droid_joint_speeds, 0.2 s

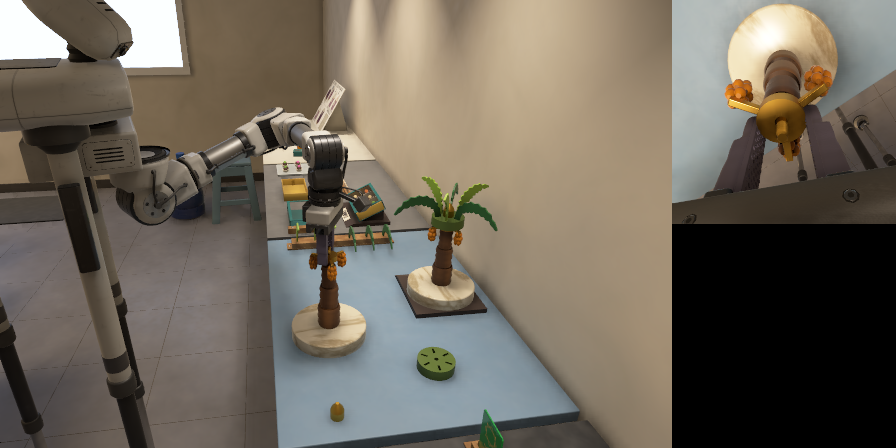R joints -18 107 79 114 70 92 -56, 561 -287 204, 0 -1 -100, -66 -75 1, 33. Torso joints 583. Base. Camera 204 -1087 674, 39 82 -41, 90 -43 0

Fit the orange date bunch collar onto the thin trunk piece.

[0.00, -0.06, 0.11, 0.05, 0.10, -0.08, -0.02, 1.00, 0.000, 0.000, 0.000, 0.00]
